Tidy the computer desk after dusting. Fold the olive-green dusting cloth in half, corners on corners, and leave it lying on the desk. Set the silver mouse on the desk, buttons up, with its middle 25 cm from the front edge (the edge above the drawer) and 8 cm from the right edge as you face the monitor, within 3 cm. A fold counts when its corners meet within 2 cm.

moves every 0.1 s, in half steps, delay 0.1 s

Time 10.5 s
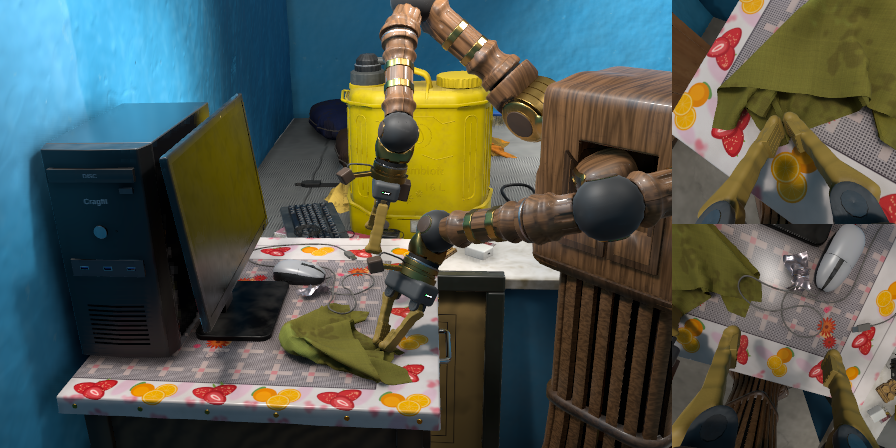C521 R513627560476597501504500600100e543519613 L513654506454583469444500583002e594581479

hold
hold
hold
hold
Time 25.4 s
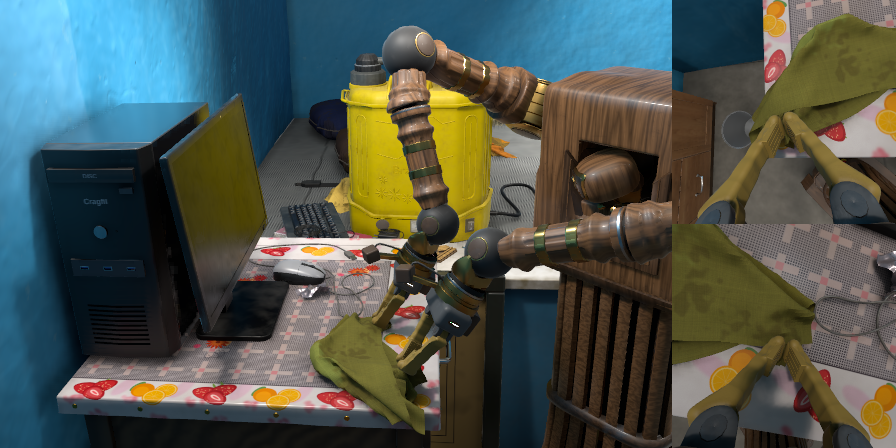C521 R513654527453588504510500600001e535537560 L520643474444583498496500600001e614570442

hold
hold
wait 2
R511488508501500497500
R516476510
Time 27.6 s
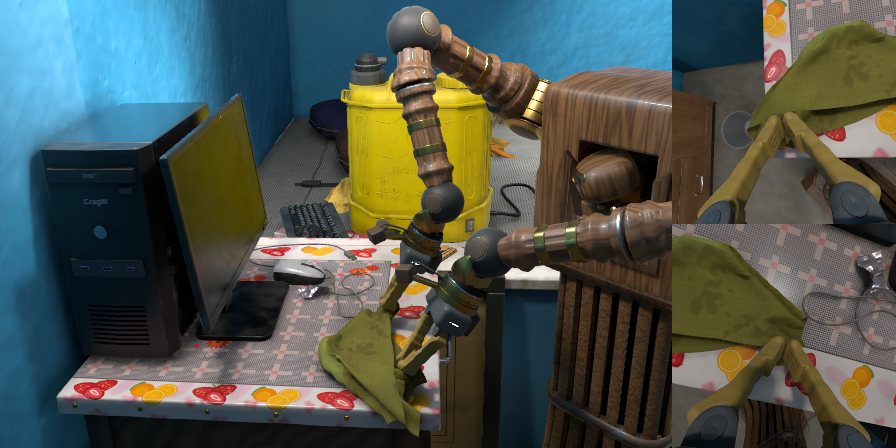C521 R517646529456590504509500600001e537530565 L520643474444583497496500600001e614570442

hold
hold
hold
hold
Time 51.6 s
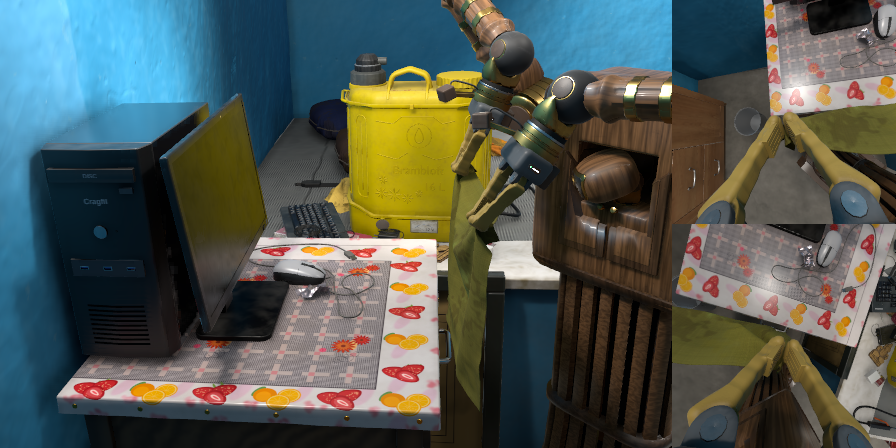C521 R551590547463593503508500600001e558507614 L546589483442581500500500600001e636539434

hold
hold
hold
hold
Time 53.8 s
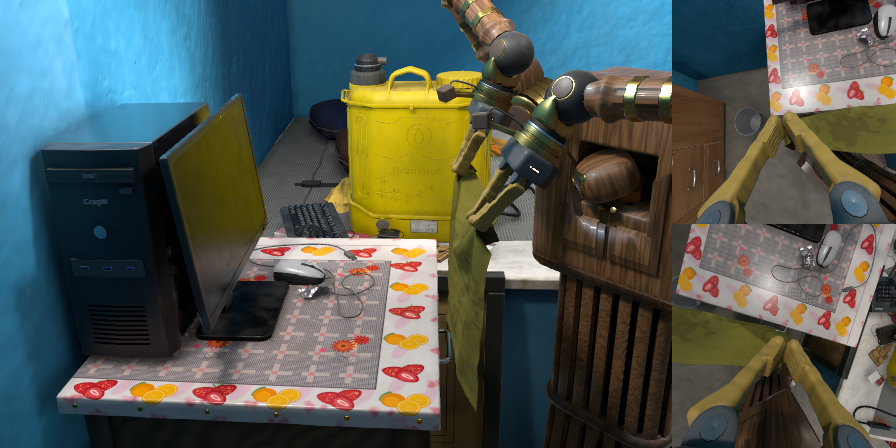C521 R551590547463593503508500600001e558507614 L546589483442581500500500600001e636539434

hold
R499498503 L497500504
R476504505e452530492 L473504504499502503500
R447510510499500503500e422560504 L445512506500502504500
R414520514e395594517 L411518509499504507500
R391524519500500504500e398606524 L390524510500504509500
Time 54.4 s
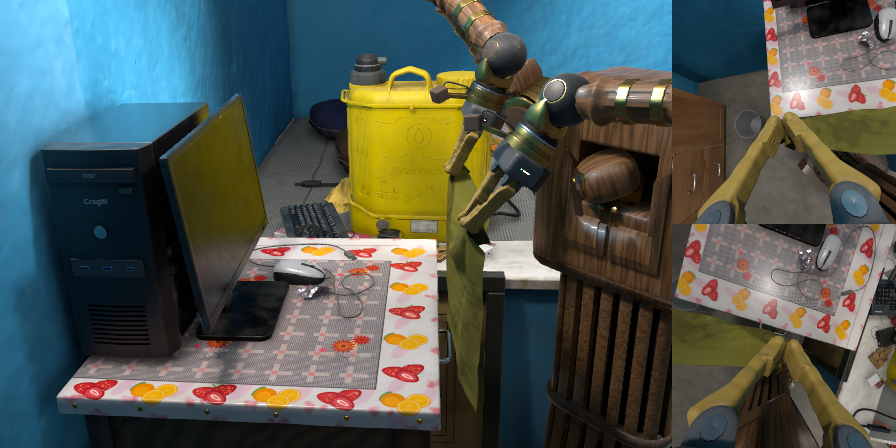C521 R547591547462592503508500600001e554510615 L541590483441580500500500600001e634540435

R381526519e419596525 L382524512501504511500
R377524521501500506500e441578521 L379524511501504511500
R381520519500500509500e460558513 L383520511500504513500
R384516517501500511500e469544504 L388516511500504513500
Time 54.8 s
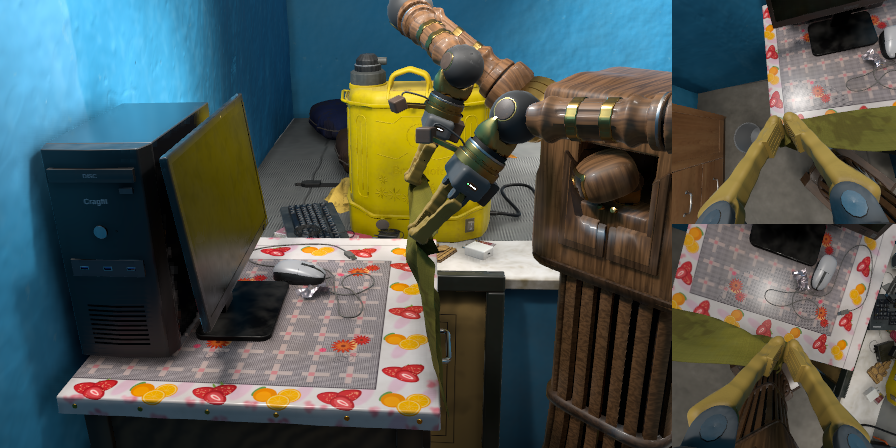C521 R528595550461592503508500600001e542525622 L523595485437578502503500600001e623544441

R390512515502500513500e473534495 L392512511501504515500
R393510513502500513500 L397508511501504515500
R395508512502500513500 L399508511501504515500
R397508511501500511500 L403508511501504515500
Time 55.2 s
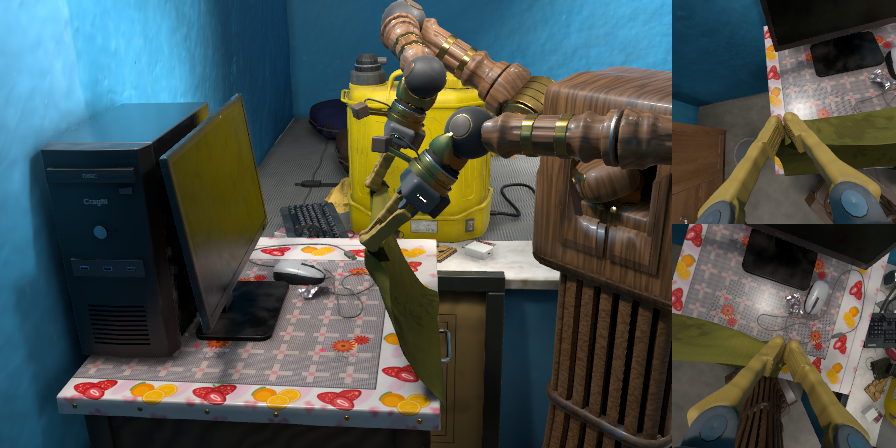C521 R508597552455589504508500600001e538533627 L503597486432573504505500600001e610552451

R408516511501500511500 L414516510500502513500
R420524509500500509500 L429524509499502512500
R446542508 L451542508500502509500
R467560505500500504500 L472560507500502504500
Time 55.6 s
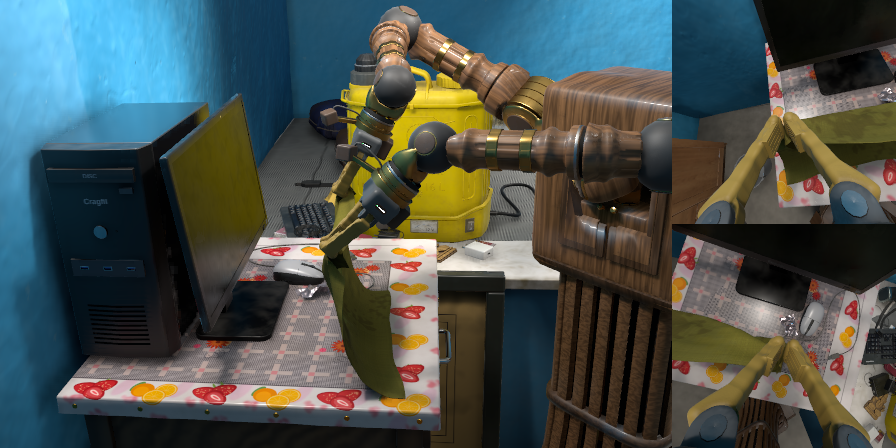C521 R496600553452588504508500600001e537535627 L491600488428569505507500600001e604556458

R487574504 L491576504500502500500
R499582503 L504584503499502498500
R512584503 L516584501500502496500
R523582502499500498500 L528580502499502494500
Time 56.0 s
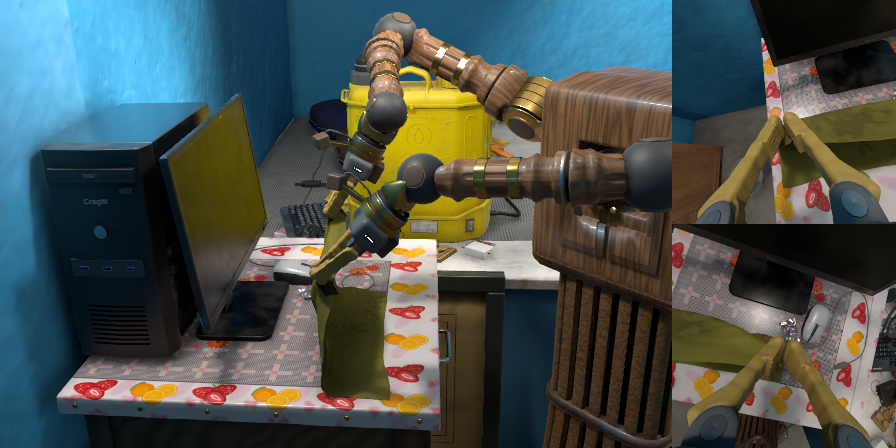C521 R493612553451587504508500600001e534538625 L488612488428569506508500600001e601563461

R540576501498500496500 L542574500499502489500
R553570499499500494500 L555570498498500486500
R564564500498500492500 L567566497497500484500
R569562500498500492500 L572562497499502483500
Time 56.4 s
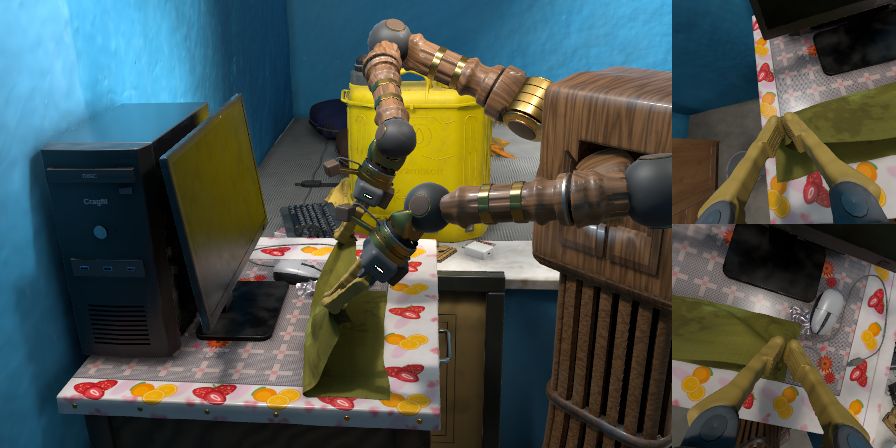C521 R498624553452588504508500600001e531541621 L493624487432573506509500600001e602568459

R572562501498500492500 L573562496498504486500e517538470
R572562501498500492500 L573562496498506487500
R569560500500500491500 L571562495499506489500
R564556500 L567558497499506489500
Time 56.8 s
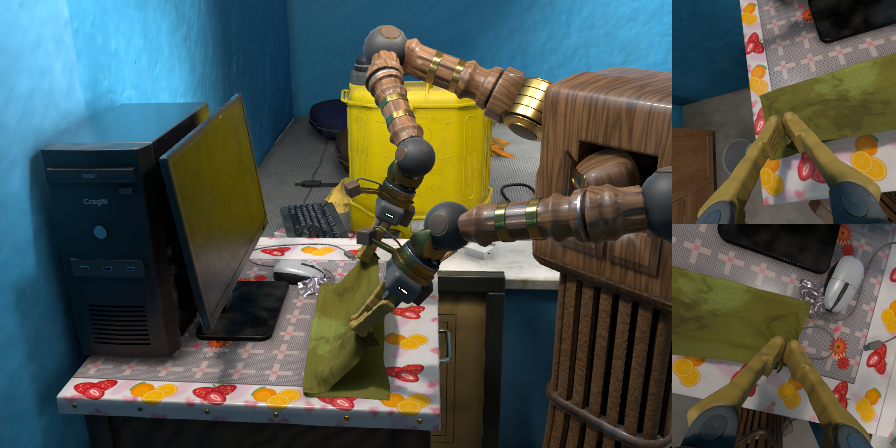C521 R509634553456590503508500600001e528543617 L504634486438578507511500599001e606570453

R554546501499500494500 L555546498
R540534501 L542534500499504494500
R525518501498500496500 L527520501
R514508502
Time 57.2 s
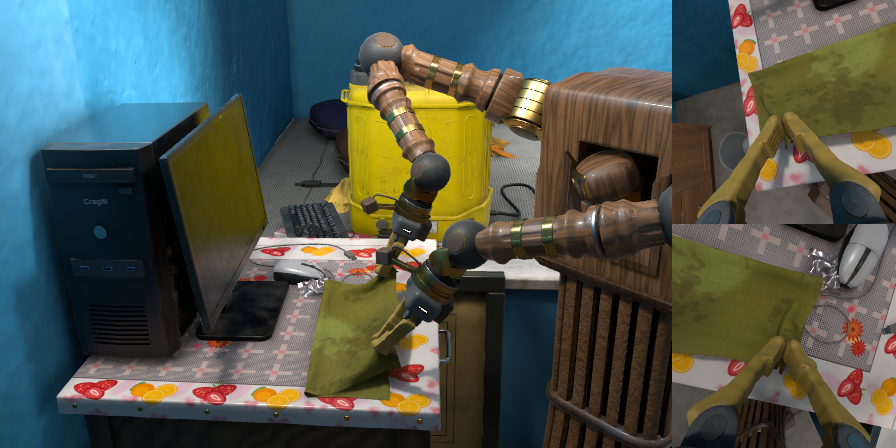C521 R517641552459591503508500600001e526546611 L511641485441580508513500599001e609572448

L510502502
hold
hold
hold
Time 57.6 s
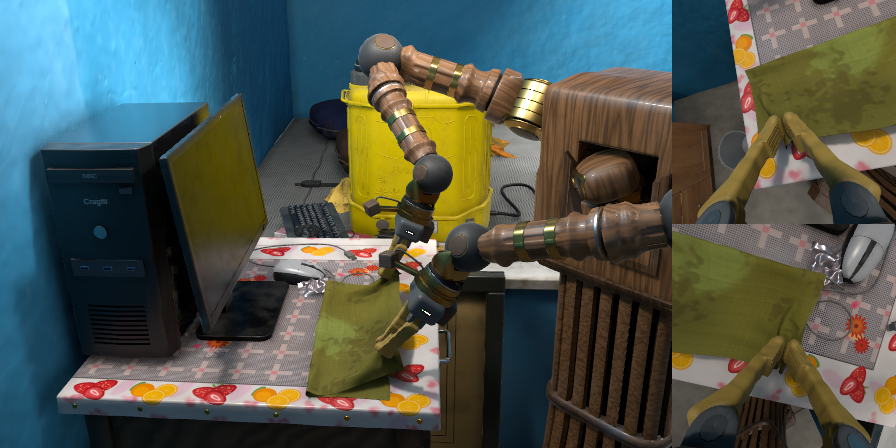C521 R518642552459591503508500600001e526546611 L512642485442581508514500599001e610573447

hold
hold
R500500504
L503498501
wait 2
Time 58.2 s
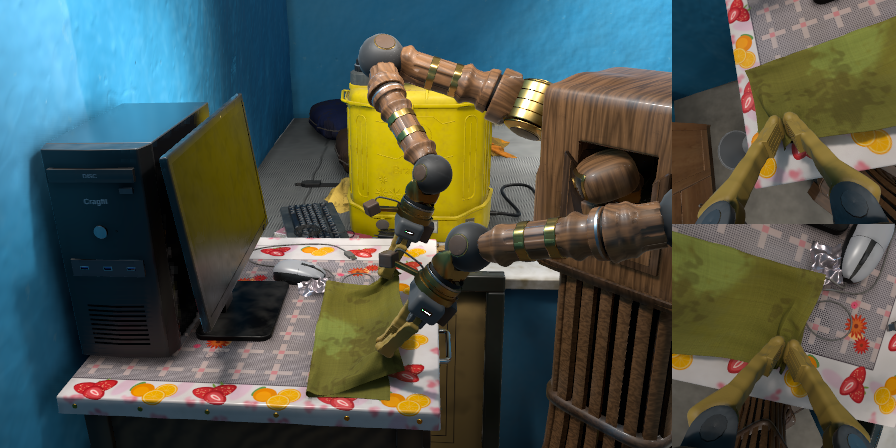C521 R518642552459591503508500600001e526546611 L512642485442581508514500599001e610573447

L505498502
hold
hold
hold
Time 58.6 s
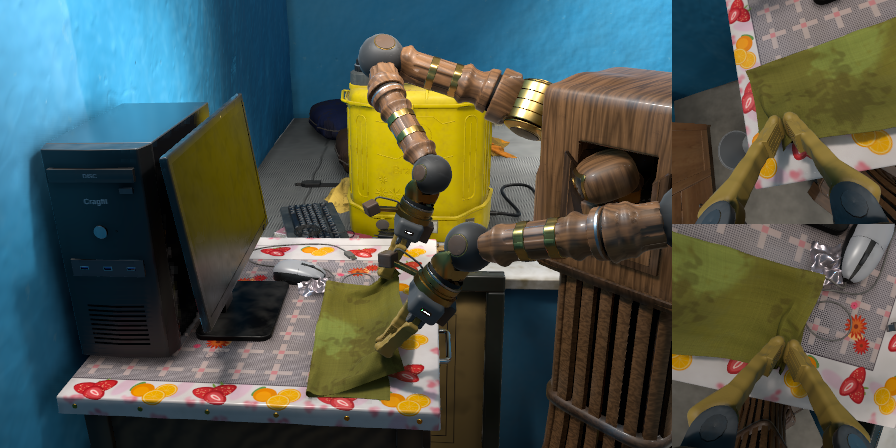C521 R518642552459591503508500600001e526546611 L512642485442581508514500599001e610573447

hold
hold
hold
hold
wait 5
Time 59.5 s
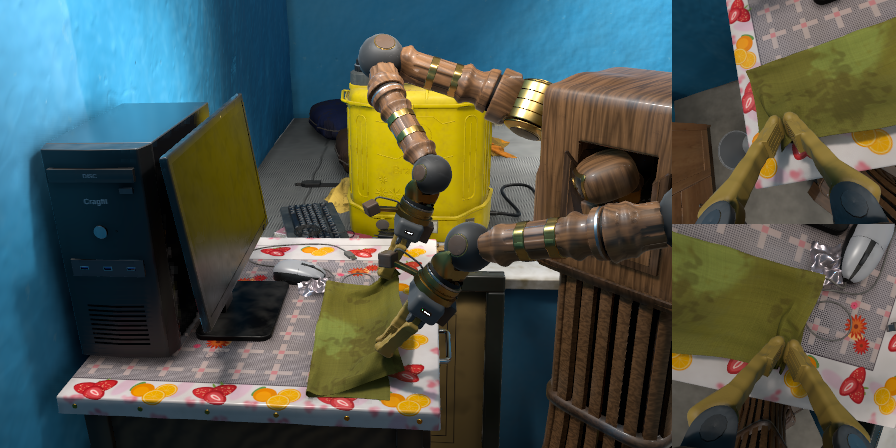C521 R518642552459591503508500600001e526546611 L512642485442581508514500599001e610573447

hold
hold
hold
hold
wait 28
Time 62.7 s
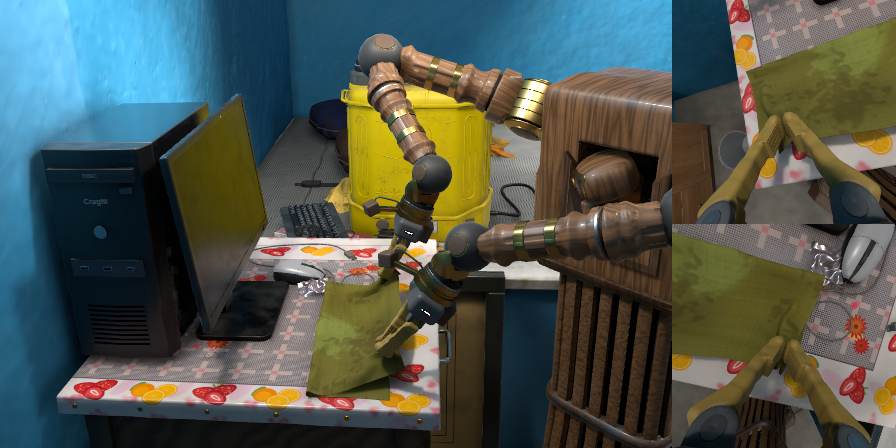C521 R518642552459591503508500600001e526546611 L512642485442581508514500599001e610573447

hold
hold
hold
hold
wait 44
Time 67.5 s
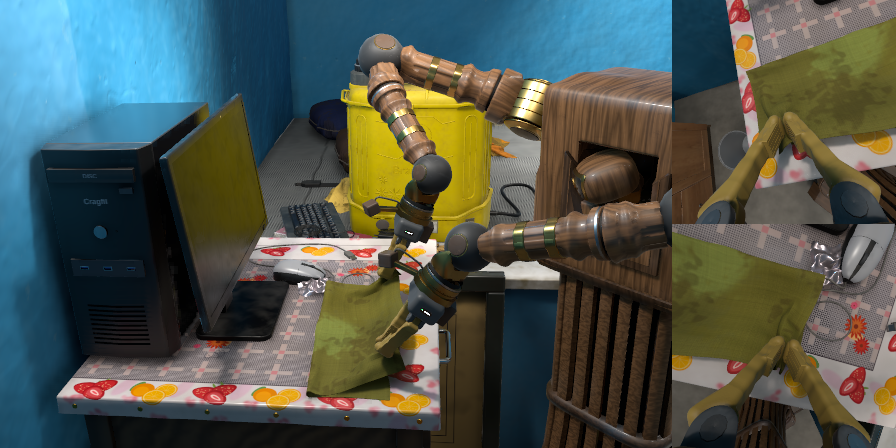C521 R518642552459591503508500600001e526546611 L512642485442581508514500599001e610573447

hold
hold
hold
hold
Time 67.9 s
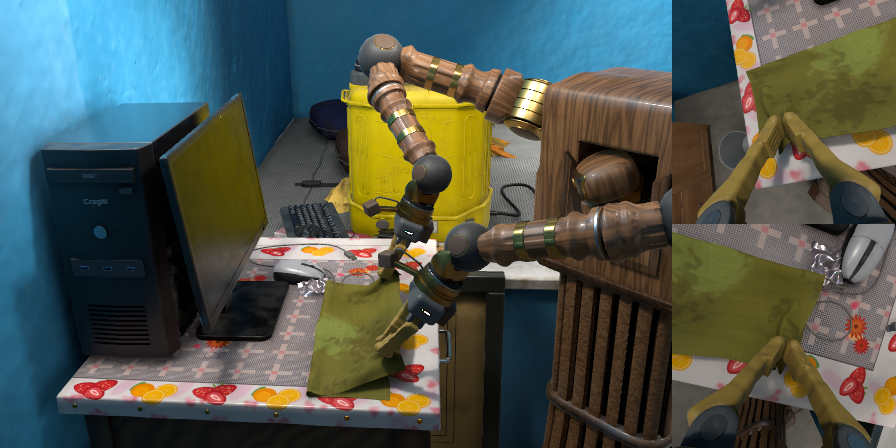C521 R518642552459591503508500600001e526546611 L512642485442581508514500599001e610573447

hold
hold
hold
hold
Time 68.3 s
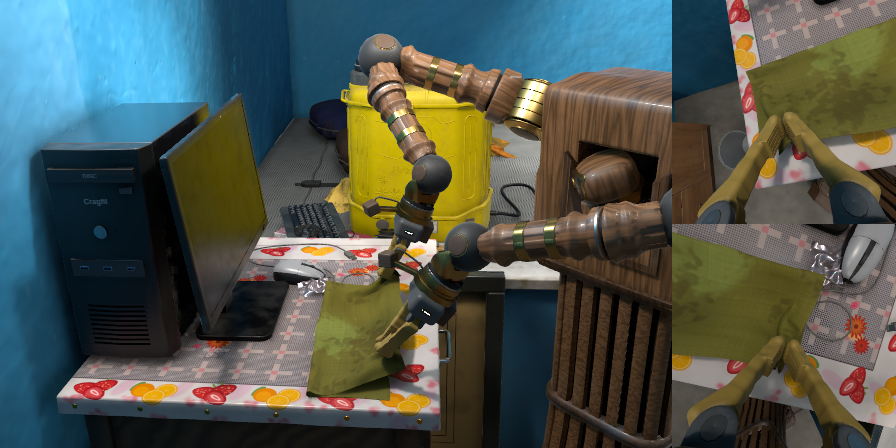C521 R518642552459591503508500600001e526546611 L512642485442581508514500599001e610573447

hold
hold
hold
hold
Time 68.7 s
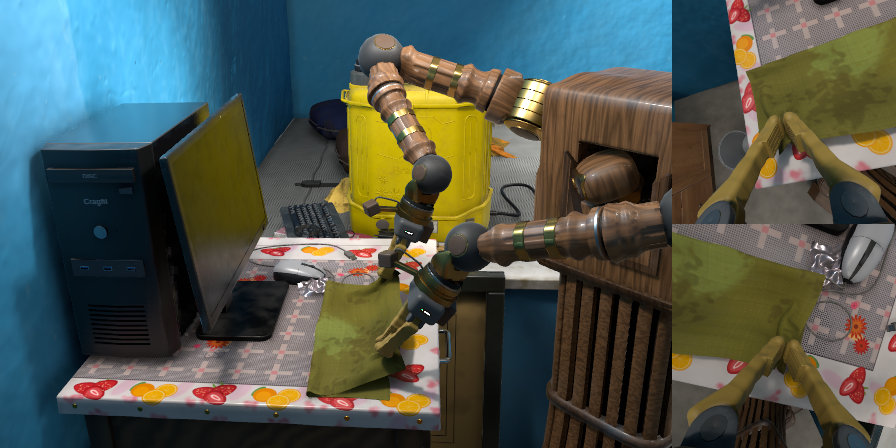C521 R518642552459591503508500600001e526546611 L512642485442581508514500599001e610573447

hold
hold
hold
hold
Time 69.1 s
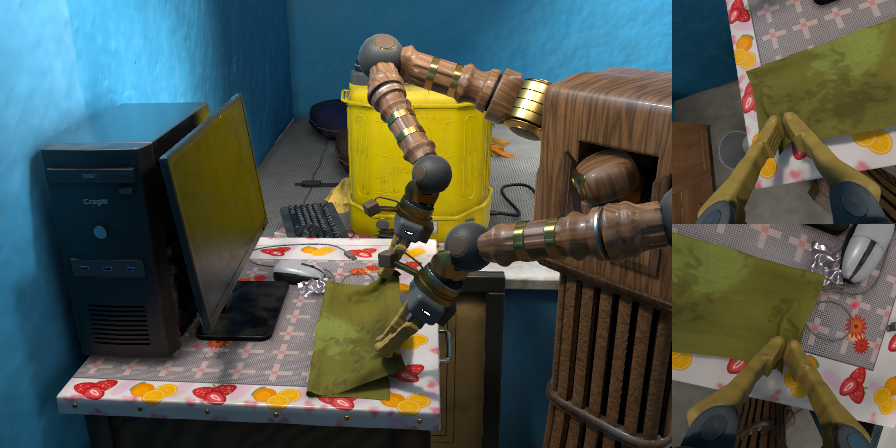C521 R518642552459591503508500600001e526546611 L512642485442581508514500599001e610573447

hold
hold
hold
hold
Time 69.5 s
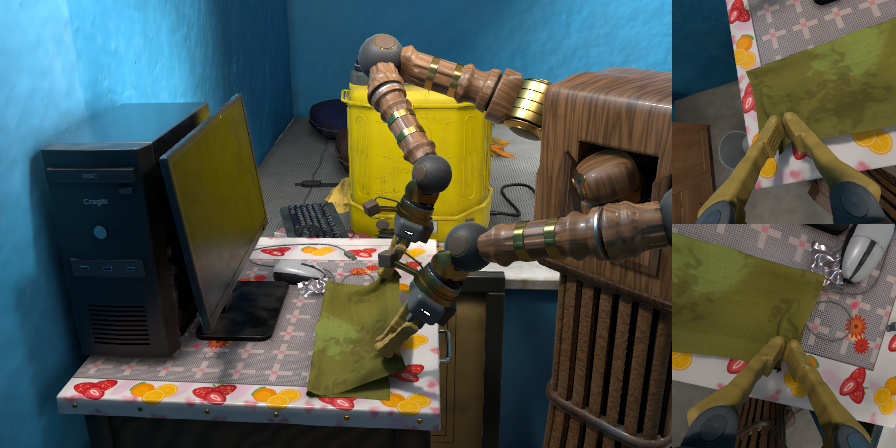C521 R518642552459591503508501600001e526546611 L512642485442581508514500599001e610573447

hold
hold
hold
hold
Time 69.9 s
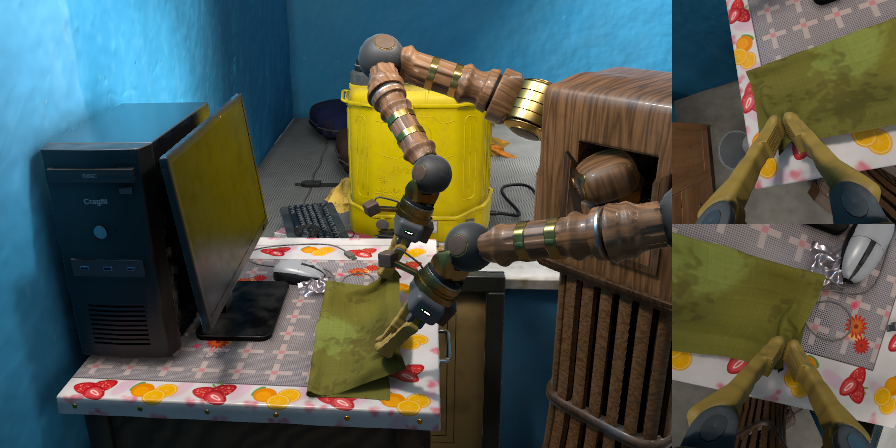C521 R518642552459591503508500600001e526546611 L512642485442581508514500599001e610573447

hold
hold
hold
hold
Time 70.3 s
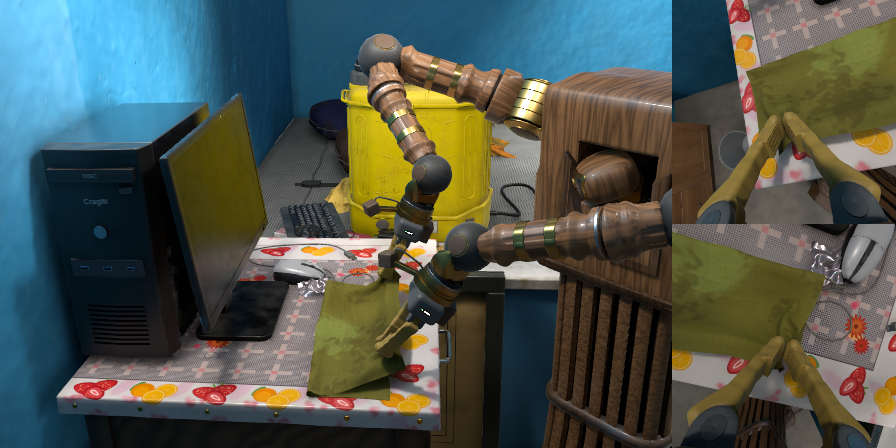C521 R518642552459591503508501600001e526546611 L512642485442581508514500599001e610573447

hold
hold
hold
hold
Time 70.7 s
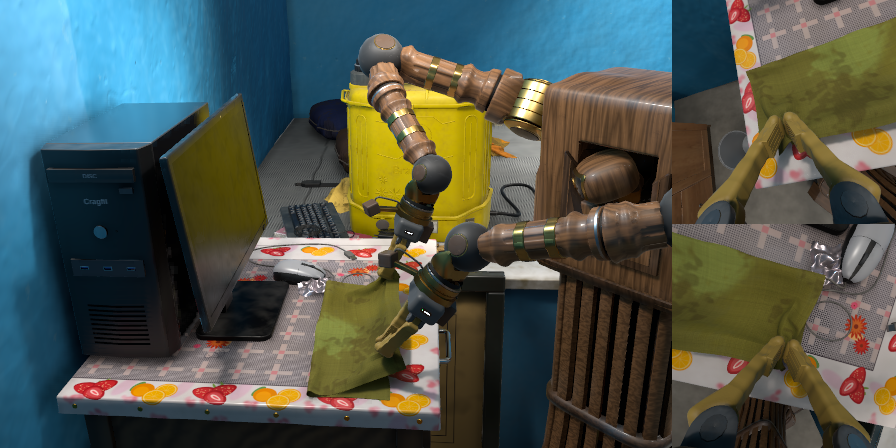C521 R518642552459591503508501600001e526546611 L512642485442581508514500599001e610573447

hold
hold
hold
hold
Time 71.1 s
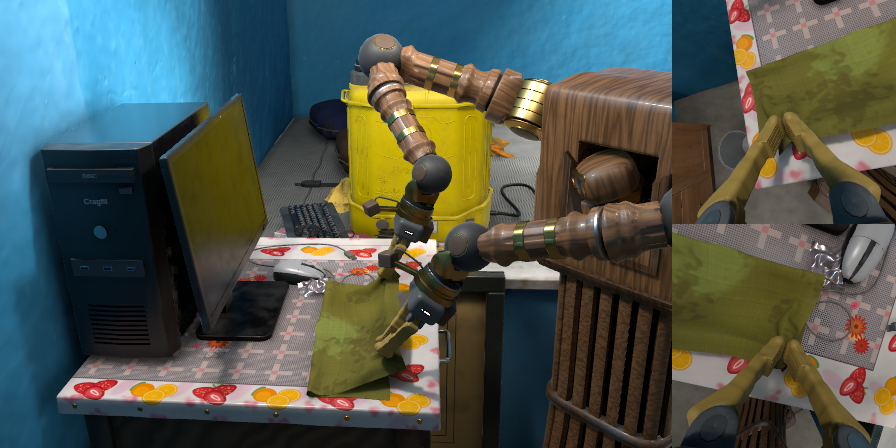C521 R518642552459591503508501600001e526546611 L512642485442581508514500599001e610573447

hold
hold
hold
hold
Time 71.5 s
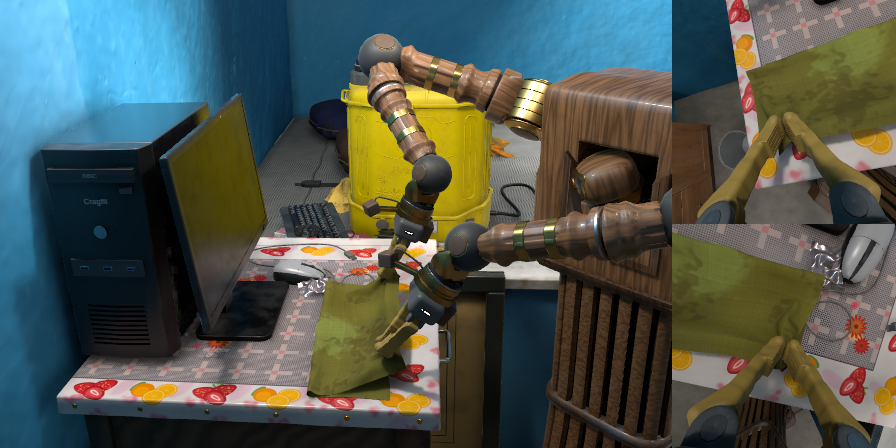C521 R518642552459591503508501600001e526546611 L512642485442581508514500599001e610573447

hold
hold
R491484504501498502500e497502495 L495484503
R478470504 L486468502501498502500
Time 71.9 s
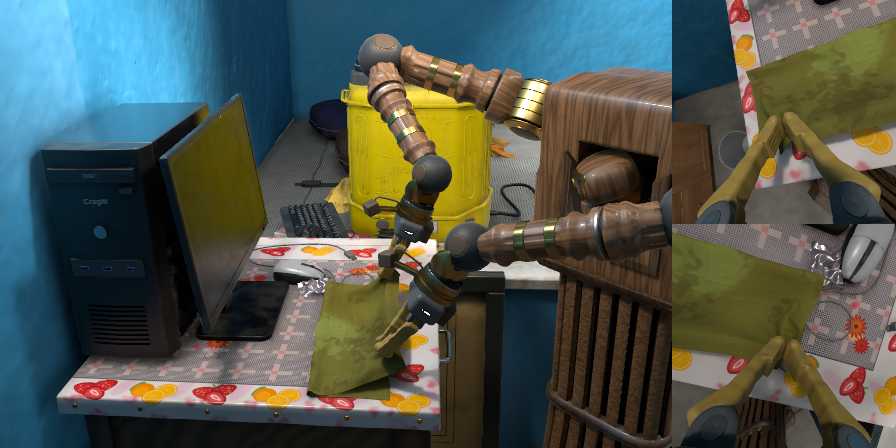C521 R518642552459591503508500600001e526546611 L512642485442581508514500599001e610573447

R462452505501496502500 L472450502500496504500
R452446505501496502500 L466444503501494506500
R444444504 L456444501499494507500
R440450504500498504500 L453448503501494506500
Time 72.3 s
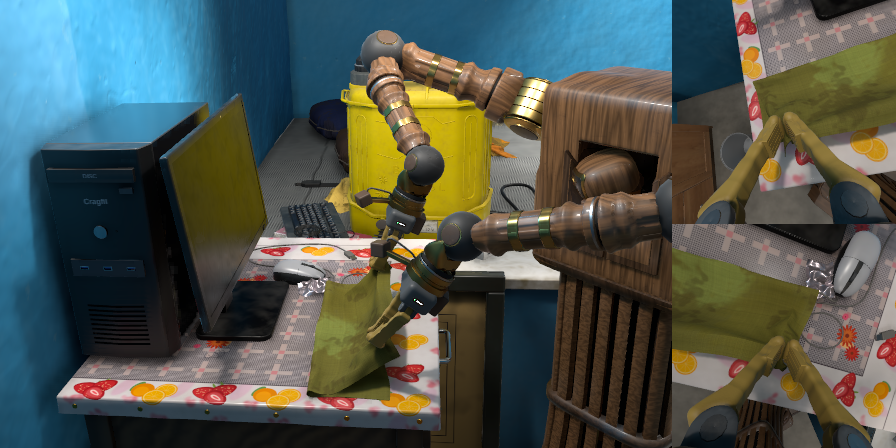C521 R513637552459591503506500600001e527545616 L508636485440580508512500599001e608570449

R443460505 L452460505501496506500
R452476505 L460476504500496504500
R474498506 L479498503
R497518504 L501518502498498501500
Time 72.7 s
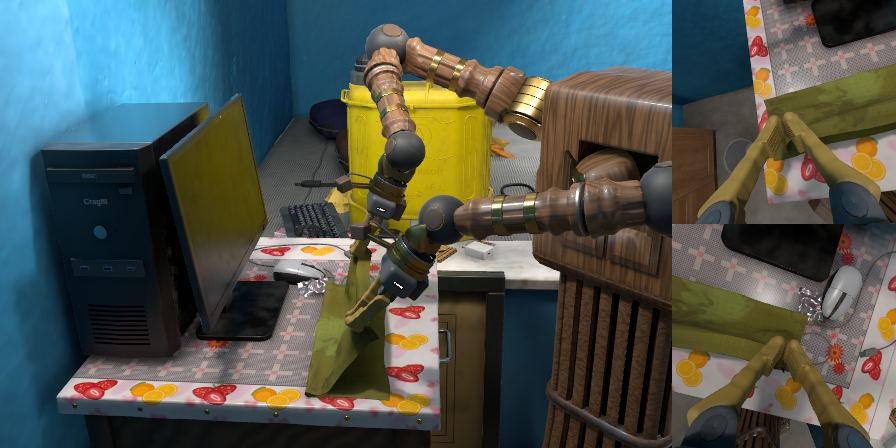C521 R503630553457590502505500600001e530543620 L500629485438578506509499600001e605569454

R519538502502500499500 L523538502499498498500
R534550502 L536548501500500496500
R538556502501500497500 L540554501499500494500
R537554502e476528458 L538554500499500494500
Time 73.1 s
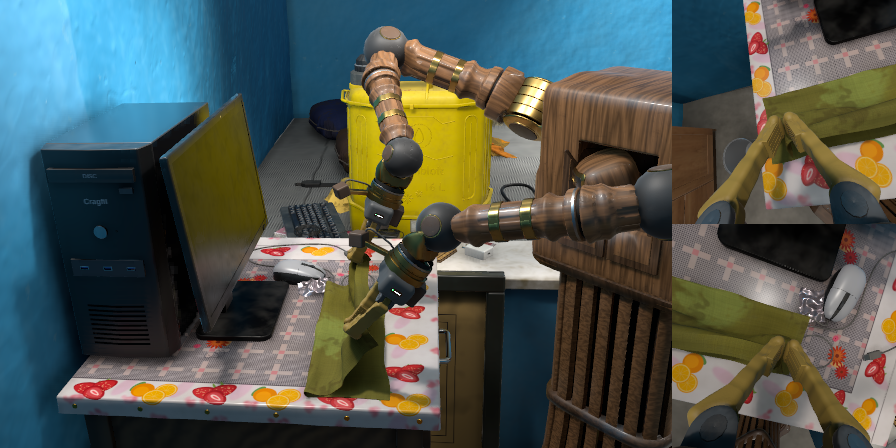C521 R504635553457590502505500600001e528544618 L501634485438579506509500600001e604571455

R530544503498500496500 L532546502499500494500
R521532503 L527534501499500494500
R515520504 L518518500
hold
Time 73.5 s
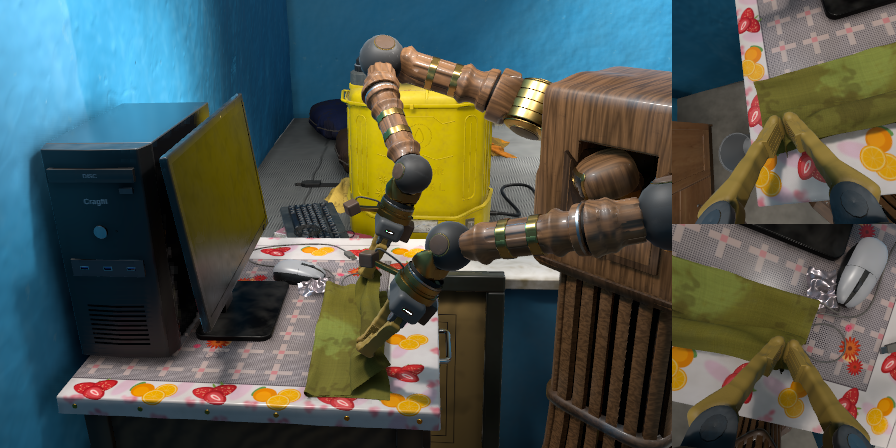C521 R509642553459591502505500600001e526548615 L505642485441581506509500600001e605573453

L508502503
hold
hold
hold
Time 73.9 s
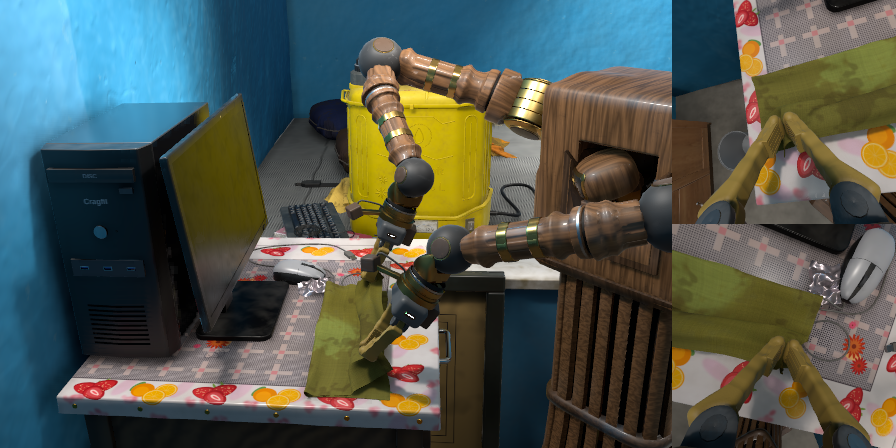C521 R509644553459591502506500600001e526549614 L506643484442581505509500600001e606574453

hold
hold
hold
hold
